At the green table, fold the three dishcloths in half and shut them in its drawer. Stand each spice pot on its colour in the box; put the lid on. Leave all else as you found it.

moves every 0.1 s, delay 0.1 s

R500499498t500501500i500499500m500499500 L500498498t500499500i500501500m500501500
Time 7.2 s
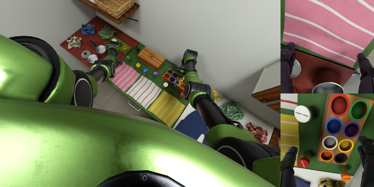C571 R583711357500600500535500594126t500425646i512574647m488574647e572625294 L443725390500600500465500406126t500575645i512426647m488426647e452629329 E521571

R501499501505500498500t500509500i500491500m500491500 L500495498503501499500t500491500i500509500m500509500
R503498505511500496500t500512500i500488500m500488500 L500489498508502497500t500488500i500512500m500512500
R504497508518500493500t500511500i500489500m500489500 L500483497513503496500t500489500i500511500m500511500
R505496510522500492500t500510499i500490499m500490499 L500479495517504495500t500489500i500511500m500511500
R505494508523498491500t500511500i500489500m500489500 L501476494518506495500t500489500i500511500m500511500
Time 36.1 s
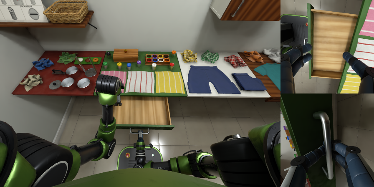C558 R499710294500550587500587450000t500497643i512501645m488501645e573654244 L467639329500600500499500600066t500542645i512460647m488460647e451653263 E500557

hold
R501498495
R501498493
R501498490
R501498487
R501498485
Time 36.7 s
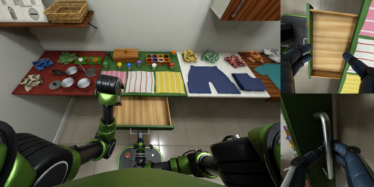C557 R505707292501550587499587450000t500497643i512501645m488501645e578650243 L473636329500600500501500600066t500542645i512460647m488460647e457650264 E500557

R501498485
R501498485
R501498485
R501498486
R501498488
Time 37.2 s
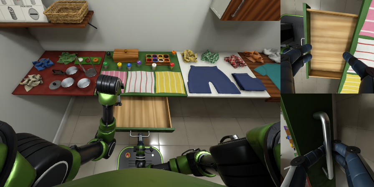C558 R499710288500550587500587450000t500497643i512501645m488501645e573654246 L467639329500600500499500600066t500542645i512460647m488460647e451653263 E500557

hold
hold
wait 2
Rt500512494i500491495m500491495
Rt500501500i500500499m500500499
Rt500491502i500509501m500509501
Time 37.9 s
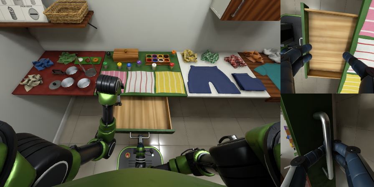C558 R500710286500550587500587450000t500496643i512501645m488502645e572654246 L467639329500600500499500600066t500542645i512460647m488460647e451653263 E500557

Rt500483502i500515501m500515501
Rt500482502i500516501m500516501
Rt500484501i500518501m500518501
hold
hold
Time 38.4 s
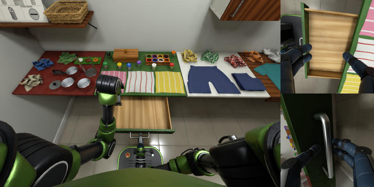C557 R503710292500550587500587450028t500476645i512521646m488521646e575655253 L471640336500600500500500600066t500542645i512460647m488460647e455654270 E500557

Rt500498500
Rt500499500
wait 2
R499498497498500500500
R499495495495500500500
R500492491491500500500
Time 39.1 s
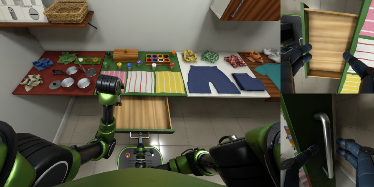C557 R503710291500551586500586449037t500473645i512526647m488526647e576655253 L471640336500600500500500600066t500542645i512460647m488460647e455654270 E500557

R500489488488500500500
R501486487485500500500
R501482488484500500500
R502477492483500500500
R503471495483500500500
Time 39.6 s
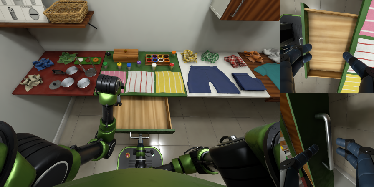C557 R503706287500565576500576435037t500473645i512526647m488526647e580654254 L471640336500600500500500600066t500542645i512460647m488460647e455654270 E500557

R504465499483500500500
R506460502483500500500
R507458506483500500500 L500500500
R509458510483500500500 L501502503
R512459518484500500500 L502504507
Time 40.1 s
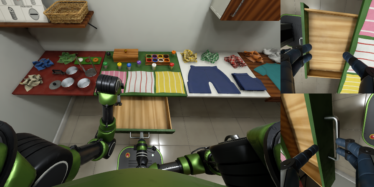C557 R505692287501581558500558419037t500473645i512526647m488526647e589651253 L471640336500600500500500600066t500542645i512460647m488460647e455654270 E500557

R514460526485500500500 L504507512
R517461536486500500500 L506509517
R519462542487500501500 L507512521
R521463547488500501500 L507513523
R522463549488500501500 L507514524
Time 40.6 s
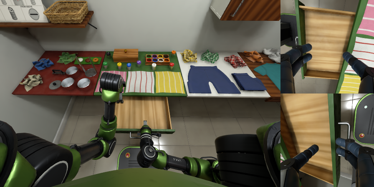C557 R511678299501592539500539408037t500473645i512526647m488526647e593649241 L473643342500600499500501600066t500542645i512460647m488460647e455653271 E500557

R520466551489500500500 L507513526501500500500
R518470553490500500500 L507512528
R514476556492500500500 L506511530
R511482559493500500500 L506510531
R508486561494500500500 L505509533
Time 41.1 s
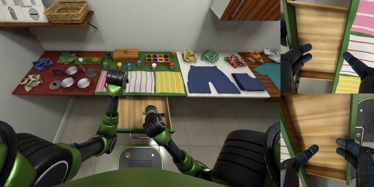C557 R518666319500597525499525403037t500473645i512526647m488526647e575654232 L475649353500600500500500600066t500542645i512460647m488460647e456652275 E500557

R507489562494500499500 L505508533
R505490563495500499500 L505508534
R505491563495500500500 L505508534
R504491563495500500500 L505508534
R505491563495500500500 L505508534
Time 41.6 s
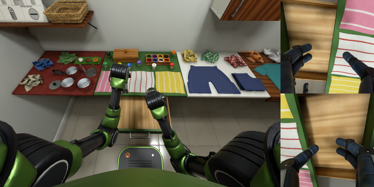C557 R520663343500599516499516401037t500473645i512526647m488526647e557656250 L478652366500600500500500600066t500542645i512460647m488460647e458649282 E500557

R504491563494500500500 L505508534
R504491563495500500500 L505508534
R504491562495500500500 L505508534
R504493561495500500500 L505507535
R503495560496500500500 L505507536
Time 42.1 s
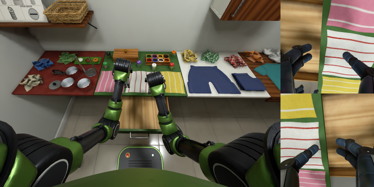C558 R525656361500600508498508400037t500473645i512526647m488526647e549648267 L482652373500600500501501600066t500542645i512460647m488460647e462641284 E500557

R503497558496500500500 L505506537
R502500557497500500500 L505506539
R501501556498500500500 L505506539
R500503555498500500500 L505506540
R500503553498500500500 L505506539
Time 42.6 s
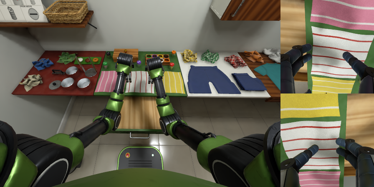C558 R526655383501600502498502400037t500473645i512526647m488526647e546639287 L484654388500600499501501600066t500542645i512460647m488460647e463635294 E500557

R500503545 L504505534
R500502536 L503504526
R501500522500500501500 L502502516
R500499511
hold
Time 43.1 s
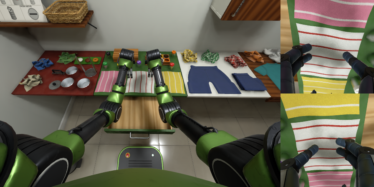C558 R526657399500600500498500400037t500473645i512526647m488526647e545629300 L486657399500600500501500600066t500542645i512460647m488460647e465628302 E500557

hold
hold
hold
R500505499t500491500i500508500m500508500 L500505500
R501512499t500485500i500515500m500515500 L500511500
R502521499m500513500 L500521500
